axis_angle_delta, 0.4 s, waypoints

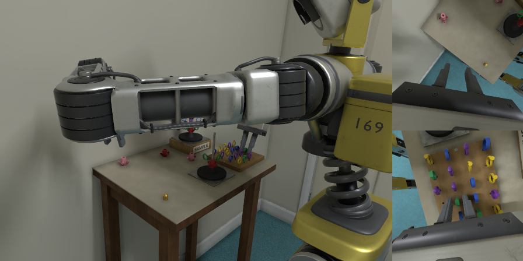R 402 -229 40, -2 34 -94, 100 6 0, 24. L 485 297 172, 16 -30 -94, -88 -47 0, 36. Base. Camera -187 648 454, 67 -67 -31, -70 -72 5

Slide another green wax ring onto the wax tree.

right position: 0.0 0.0 0.0; rotation: -0.41 0.55 -0.73 0.1; gripper: 0.8
left position: 0.0 0.0 0.0
base: 0.0 0.0 0.0
